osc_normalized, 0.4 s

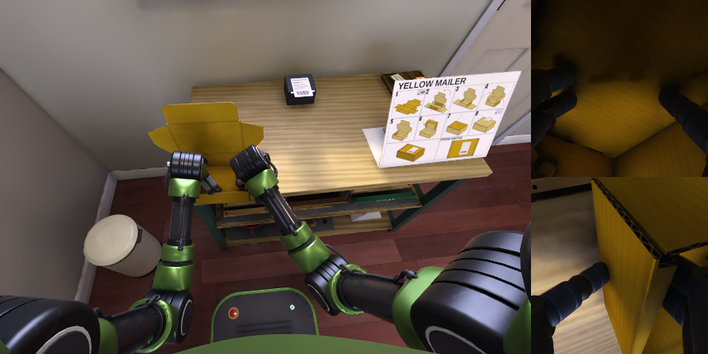R 516 18 36, 31 36 -88, -8 93 35, 13, tips 0 -15 143, 12 15 146, -12 14 145. L 539 148 21, 8 -21 -97, 88 48 -3, 65, tips 0 40 145, 12 -41 146, -12 -42 147. Base. Head -5 59. Camera 99 -6 759, 51 -5 -86, -9 -100 0

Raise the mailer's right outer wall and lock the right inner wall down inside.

[0.000, -0.002, 0.010, 0.030, 0.002, 0.018, 1.00, 0.000, 0.036, -0.018, 0.000, -0.015, -0.004, 0.000, -0.020, -0.007, 0.000, 0.000, 0.000, 0.000, 0.000, 0.000, -0.07, 0.000, 0.000, 0.000, 0.000, 0.000, 0.000, 0.000, 0.000, 0.000, 0.000, 0.000, 0.000, 0.000, 0.000]
